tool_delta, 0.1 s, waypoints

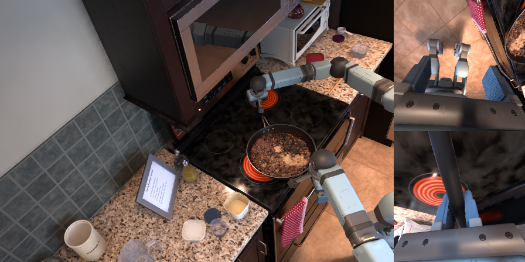R 63 1347 1343, -8 95 29, -96 0 -26, 19. L 220 1144 676, -1 100 5, -8 -5 100, 89. Camera 1450, -14 74 66, 98 18 0

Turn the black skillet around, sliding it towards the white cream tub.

R503532499497500490481 L526483515478501500494
